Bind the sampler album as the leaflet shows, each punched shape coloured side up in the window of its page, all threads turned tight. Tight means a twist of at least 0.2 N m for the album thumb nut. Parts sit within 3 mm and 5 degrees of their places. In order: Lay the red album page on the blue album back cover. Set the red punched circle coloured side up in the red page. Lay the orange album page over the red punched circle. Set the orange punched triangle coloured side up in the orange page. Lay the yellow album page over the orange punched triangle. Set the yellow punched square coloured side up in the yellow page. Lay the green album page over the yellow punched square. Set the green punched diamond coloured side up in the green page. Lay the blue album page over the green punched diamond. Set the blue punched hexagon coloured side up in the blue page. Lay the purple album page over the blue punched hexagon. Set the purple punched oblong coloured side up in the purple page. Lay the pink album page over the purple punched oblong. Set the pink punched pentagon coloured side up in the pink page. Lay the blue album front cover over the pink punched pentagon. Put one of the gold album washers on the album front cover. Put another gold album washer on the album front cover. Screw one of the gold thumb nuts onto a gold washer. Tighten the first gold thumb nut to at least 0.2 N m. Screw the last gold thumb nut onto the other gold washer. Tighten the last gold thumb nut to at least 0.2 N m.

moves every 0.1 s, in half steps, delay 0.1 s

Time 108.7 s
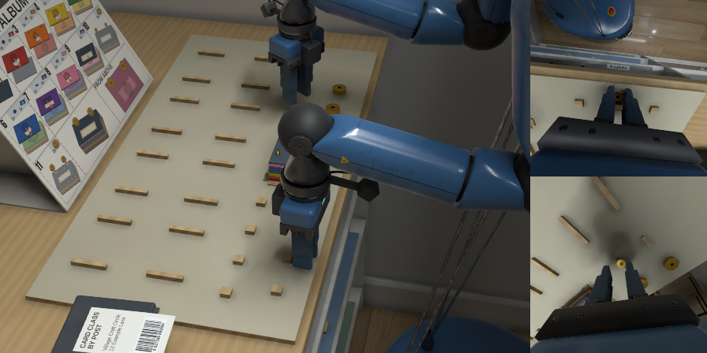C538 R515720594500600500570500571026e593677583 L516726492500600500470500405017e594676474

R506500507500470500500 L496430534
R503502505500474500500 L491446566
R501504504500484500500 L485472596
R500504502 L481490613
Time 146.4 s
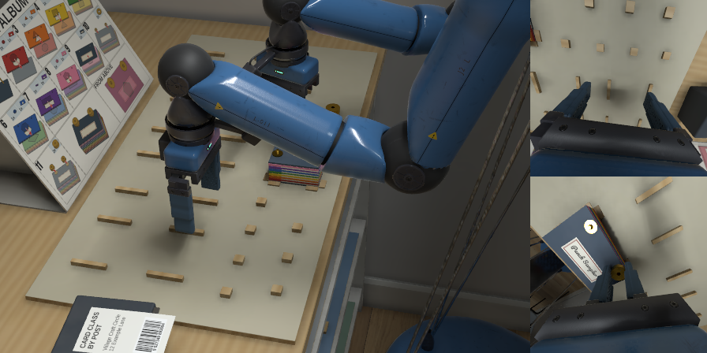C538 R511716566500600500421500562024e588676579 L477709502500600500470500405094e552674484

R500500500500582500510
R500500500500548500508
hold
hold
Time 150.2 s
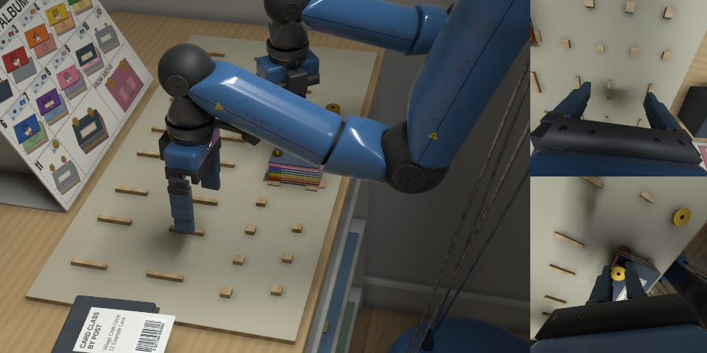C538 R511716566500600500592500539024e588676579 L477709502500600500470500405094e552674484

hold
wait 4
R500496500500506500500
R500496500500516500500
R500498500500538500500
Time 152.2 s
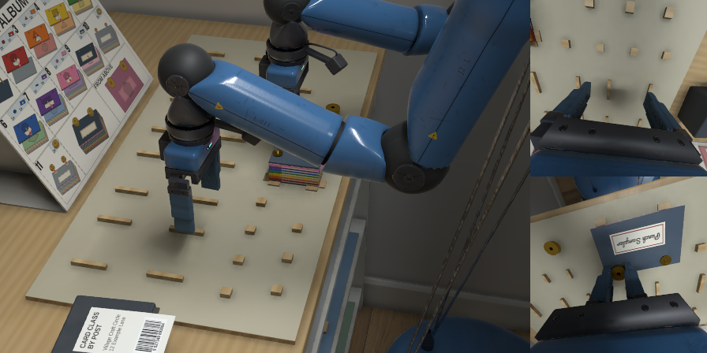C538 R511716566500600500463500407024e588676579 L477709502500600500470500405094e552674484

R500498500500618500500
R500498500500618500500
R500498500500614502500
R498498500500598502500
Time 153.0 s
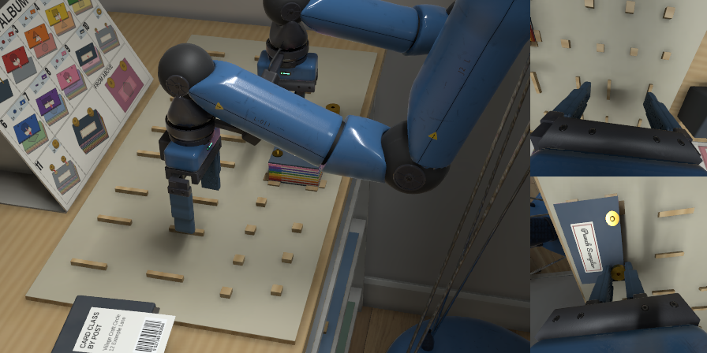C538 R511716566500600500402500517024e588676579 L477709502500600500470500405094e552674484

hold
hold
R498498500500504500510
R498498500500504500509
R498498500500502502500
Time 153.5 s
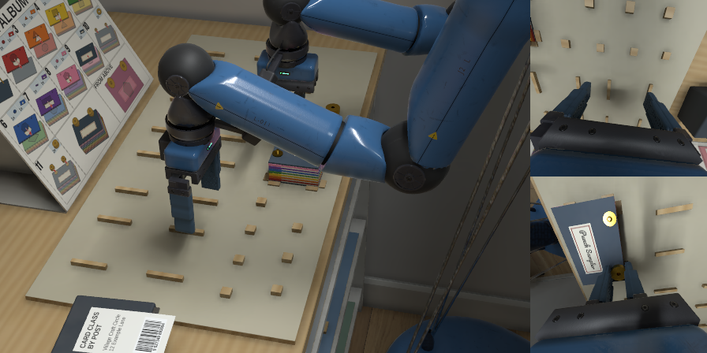C538 R511716566501600500402501521024e588676579 L477709502500600500470500405094e552674484

hold
hold
hold
hold
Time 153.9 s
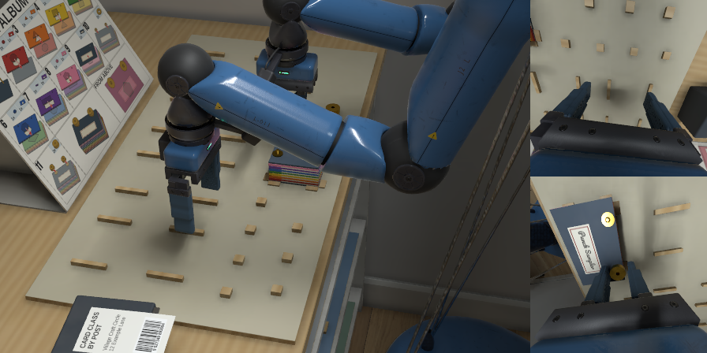C538 R511716566500600500402500522033e588676579 L477709502500600500470500405094e552674484

hold
hold
hold
R502502500
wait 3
R500490500
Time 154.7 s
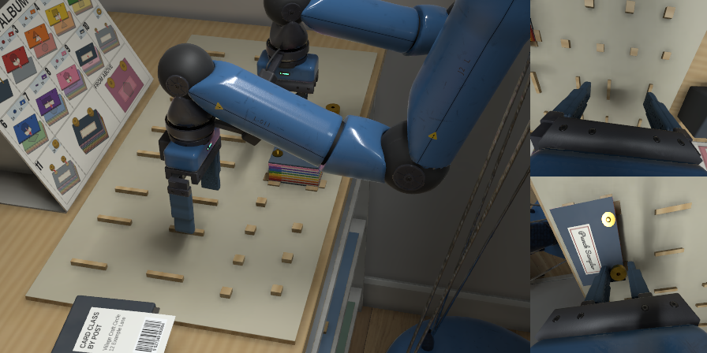C538 R511717566500600500402500521033e588676579 L477709502500600500470500405094e552674484

R500482500
R500480500
R502482501500498500500
R503488503500490500500
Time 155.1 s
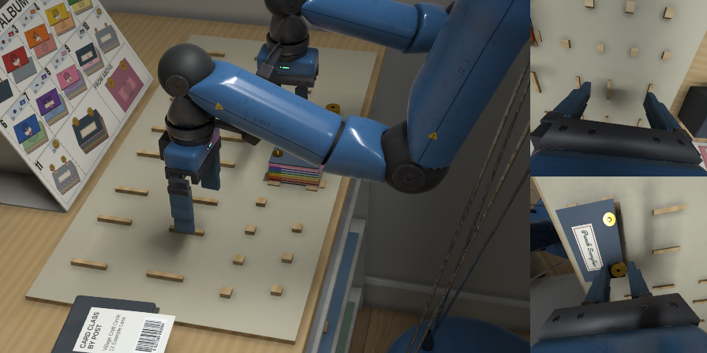C538 R511713566500600500402500521033e587676579 L477709502500600500470500405094e552674484

R506494507500476500500
R512498516500452498500
R519500522500430498500
R523502528500416500500
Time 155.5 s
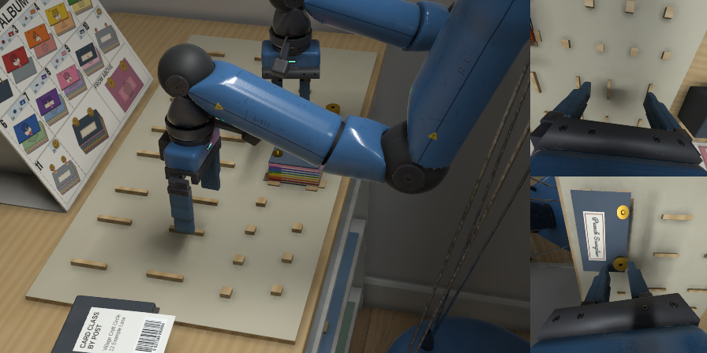C538 R513712569500600500400500494033e588676579 L477709502500600500470500405094e552674484

R523500530500408500500
R523500530500406500500
R525500527500406500500
R525500529500406500500
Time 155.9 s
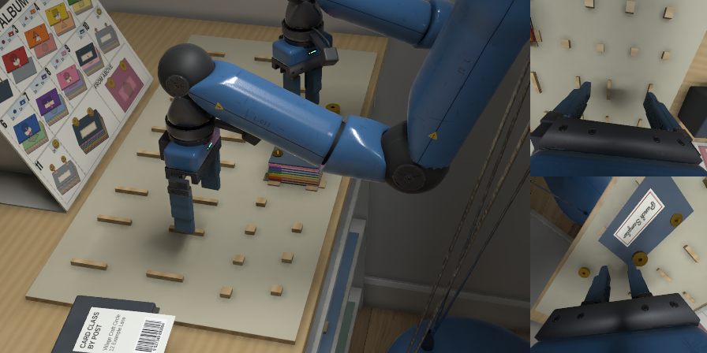C538 R518712575500600500427500432033e594677581 L477709502500600500470500405094e552674484

R523500530502406500500
R523500530502406500500
R525500529500406500500
R525500527500406500500
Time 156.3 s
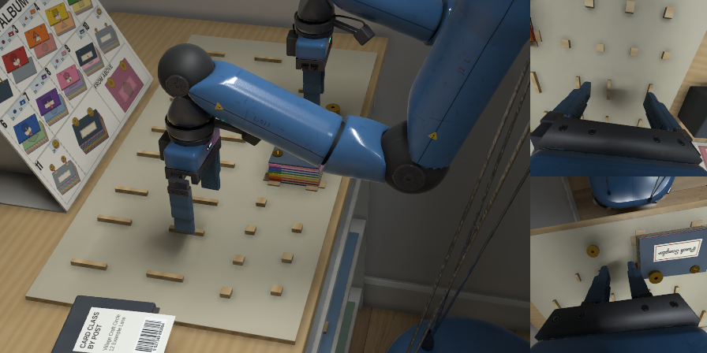C538 R523712582500600500489500401033e599677582 L477709502500600500470500405094e552674484

R523502530502406500500
R523500530502406500500
R525504527500406500500
R520520526500416500500
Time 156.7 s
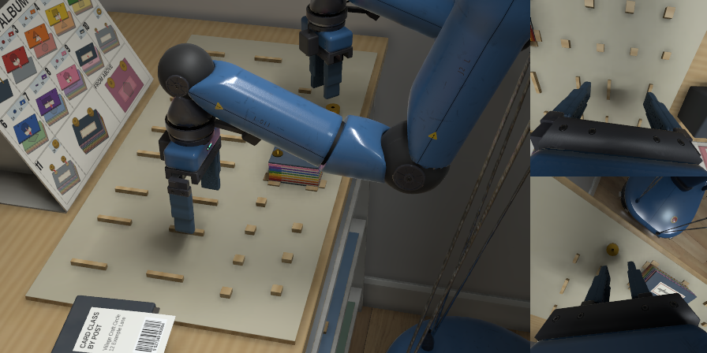C538 R529713588500600500557500418033e604678582 L477709502500600500470500405094e552674484

R518536523502430500500
R511536514502454500500
R508528506500476500500
R502514501500490500500
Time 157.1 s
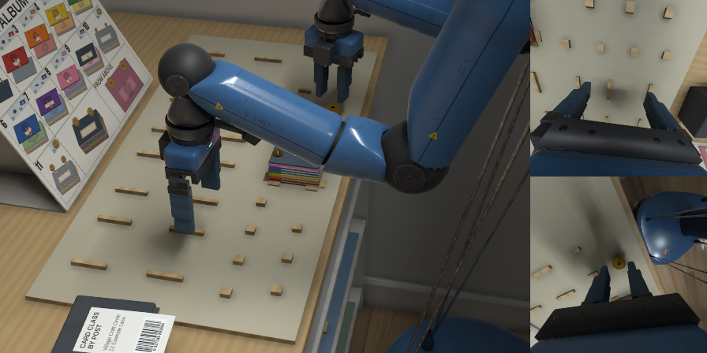C538 R532719592500600500587500451033e609678581 L477709502500600500470500405094e552674484

R500504500
hold
hold
R500506500
R502514500
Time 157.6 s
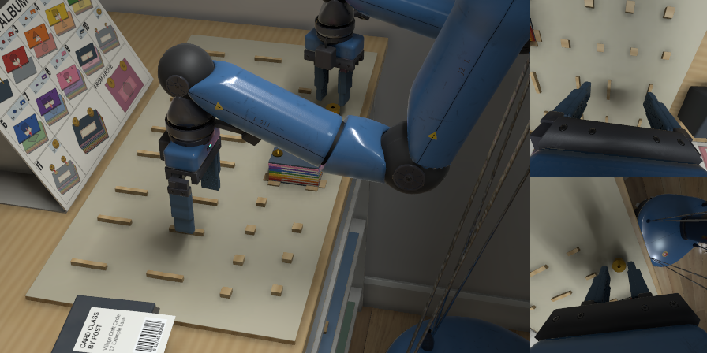C538 R532721592500600500588500453033e609678581 L477709502500600500470500405094e552674484

R502524500
R500528500500500500497
R500522500
R500510500
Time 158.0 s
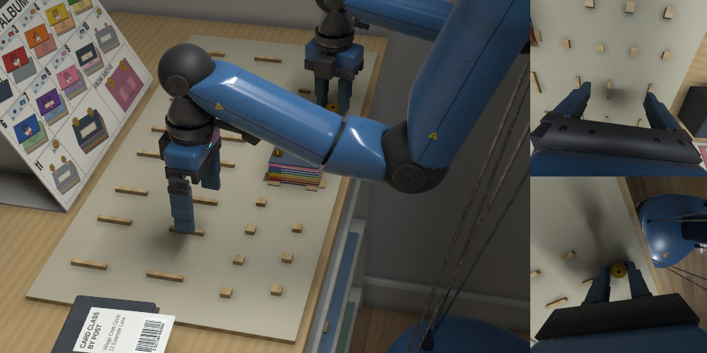C538 R532726592500600500588500453033e610678581 L477709502500600500470500405094e552674484

R502504500
hold
R500500500
R500500500500500500497
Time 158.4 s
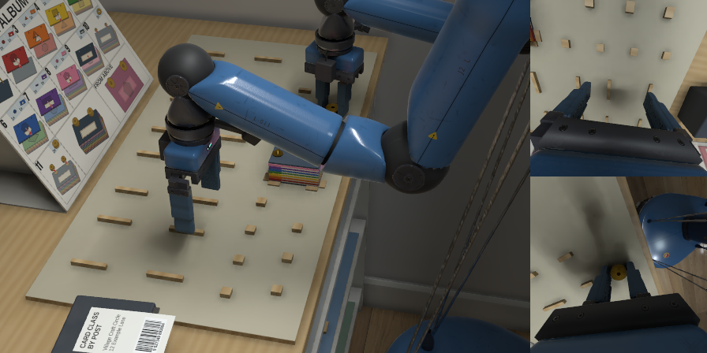C538 R532727592500600500588500453030e611678581 L477709502500600500470500405094e552674484

hold
R500498500500500500492
hold
hold
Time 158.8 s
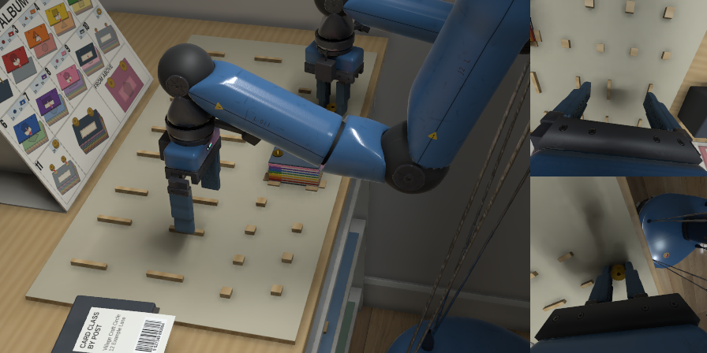C538 R532727592500600500588500453025e610678581 L477709502500600500470500405094e552674484

R500500500
R500500500500500500491
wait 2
R500496500 L500496500
R500490500e502490500 L500490500e498490500
R500486500e502486500 L500486500e500484500
L500490500
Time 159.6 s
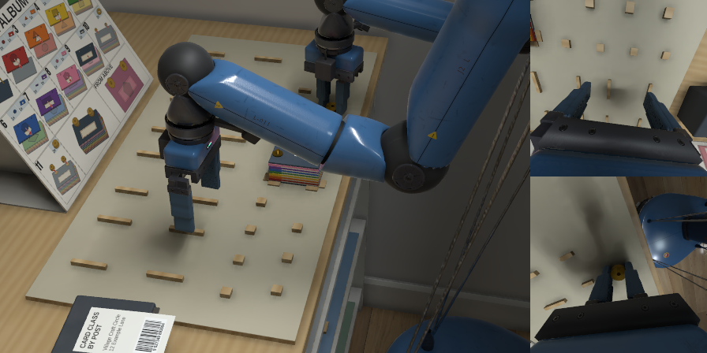C538 R532726592500600500588500453025e610677581 L477708502500600500470500405094e551673484

R502498500 L502498500
hold
hold
hold
R497486495500494500500
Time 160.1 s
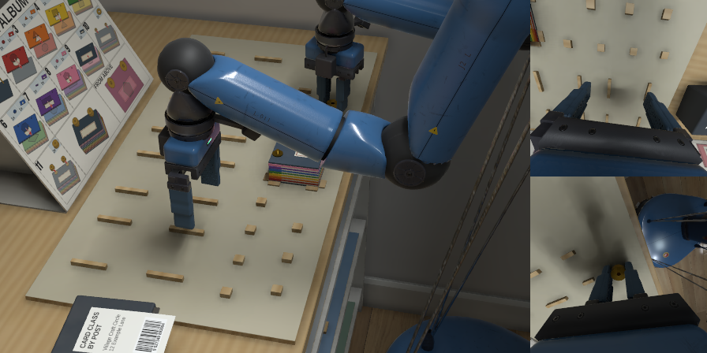C538 R532725592500600500588500453025e610676581 L477707502500600500470500405094e552672484

R493468487500484500500
R483446471500462500500
R473434455500438500500
R466450440500420500500
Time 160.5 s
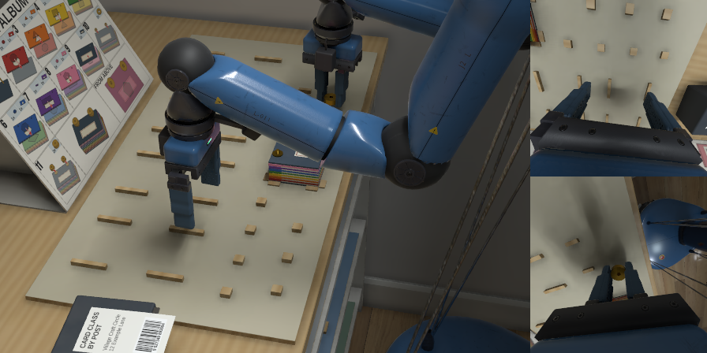C538 R529716588500600500596500473025e606676582 L477707502500600500470500405094e552672484

R462476433500408500500
R459492429500404498500
R459498429500404498500
R459500429498402500500
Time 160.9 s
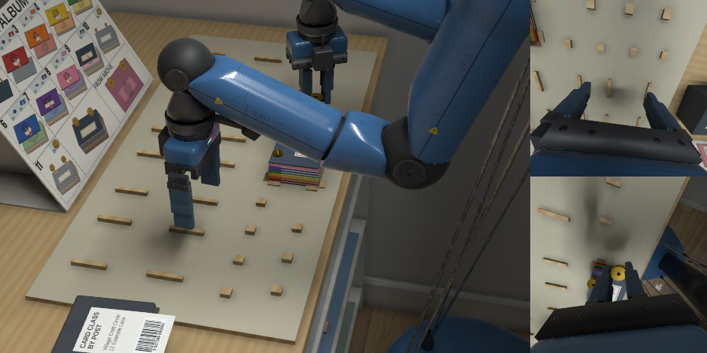C538 R522711575500600501595499532025e598675581 L477707502500600500470500405094e552672484

R459500429498402500500
R459500429498404500500
R461500429498406500500
R465502436498414500500
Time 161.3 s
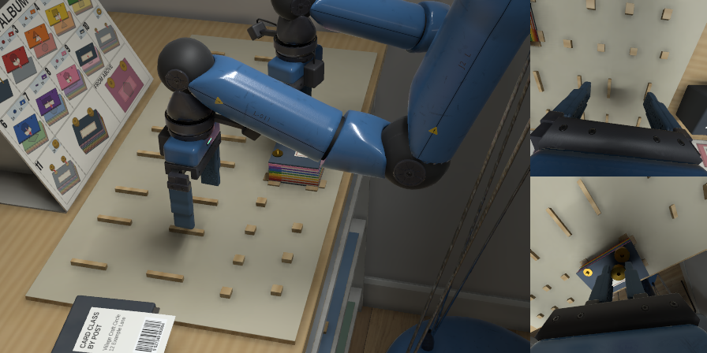C538 R513711559500600501548499588025e588674577 L477707502500600500470500405094e552672484

R469504448500428500500
R482506465500452500500
R492508483499476502500
R497506495499490502500
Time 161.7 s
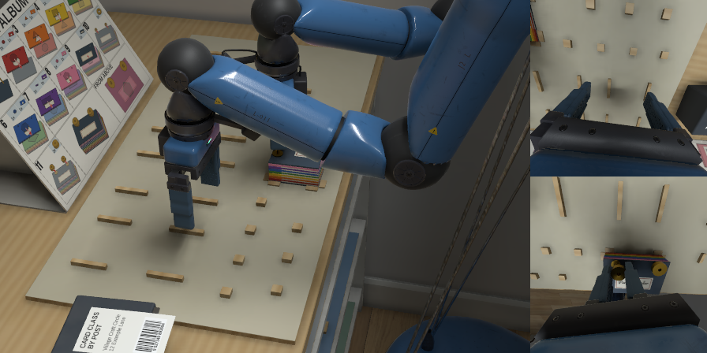C538 R507712547501600501496499600025e580672573 L477707502500600500470500405094e552672484

hold
hold
hold
R500502500
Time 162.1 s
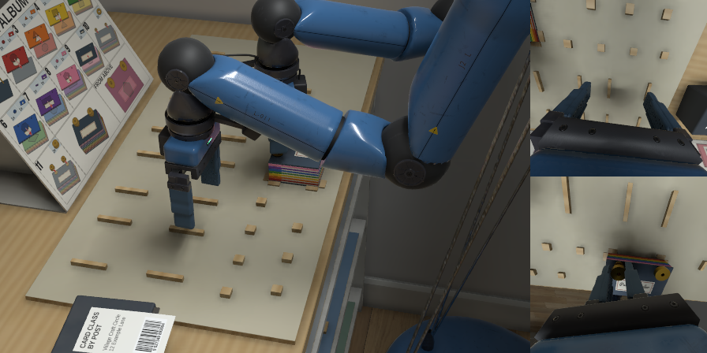C538 R507713547500600500492500600025e580672573 L477707502500600500470500405094e552672484

R498504500
R500506500
R500506500
R500506500
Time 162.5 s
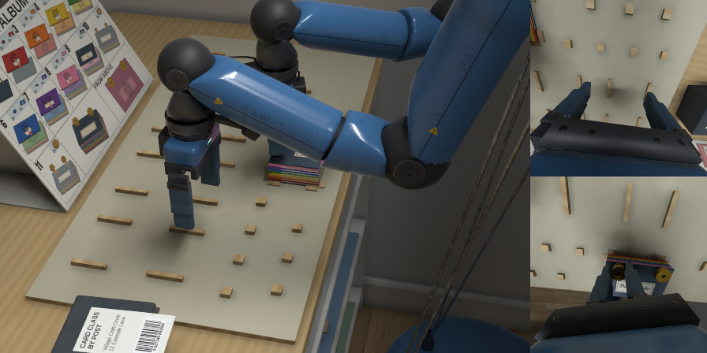C538 R506714547500600500492500600025e580672573 L477707502500600500470500405094e552672484

R500504500
hold
hold
hold
R500500500500526500500
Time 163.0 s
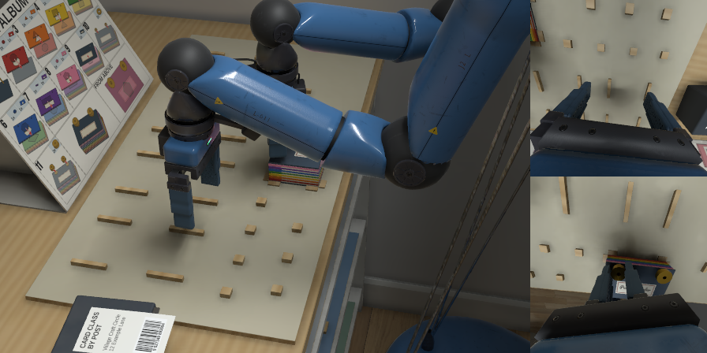C538 R506715547500600500492500600025e580672573 L477707502500600500470500405094e552672484

R500500500500554500500
R500500500500582500500
R500498502500604500500
R500498502500614500500
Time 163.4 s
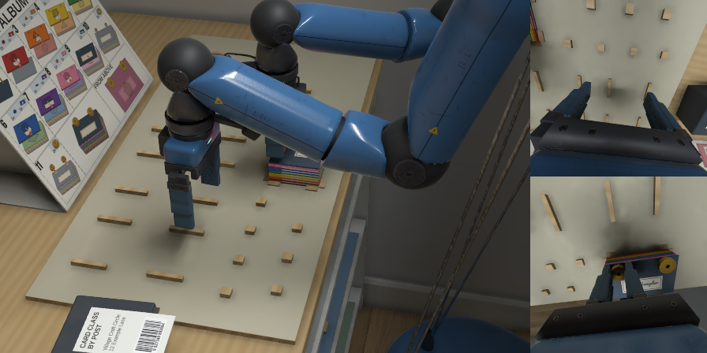C538 R506715547500600500539500592024e580672573 L477707502500600500470500405094e552672484

R502500500500618500500
R502500500500618500500
R502498500500618500500
R500498500500616500500
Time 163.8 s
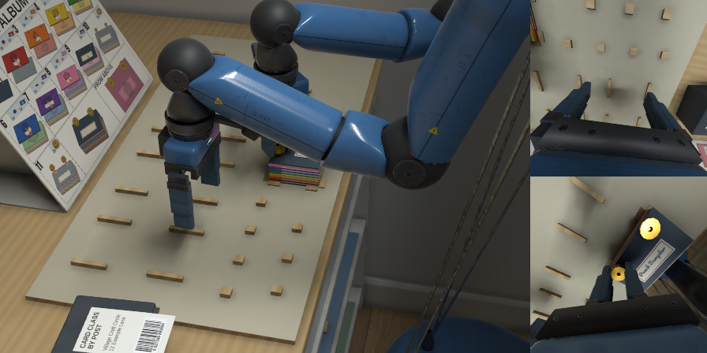C538 R506715547500600500592500539024e580672573 L477707502500600500470500405094e552672484

R500498500500616500500
R500498500500618500500
R500498500500618502500
R500498500500618502500
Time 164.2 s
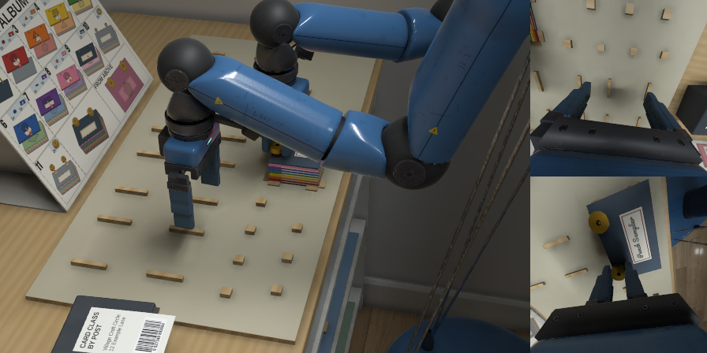C538 R507716547500600500582500443024e581672573 L477707502500600500470500405094e552672484

R500498500500618500500
R500498500500616500500
R500498500500616500500
R500498500500618502500
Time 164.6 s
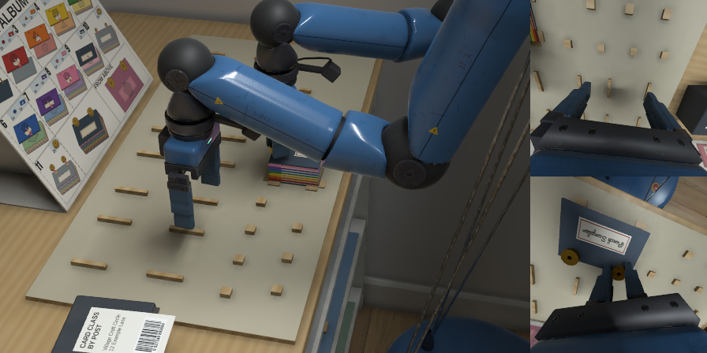C538 R507715547500600500508500400024e581672573 L477707502500600500470500405094e552672484

R500498500502618501500
R500498500500618500500
R500498500500616500500
R500498500500616500500
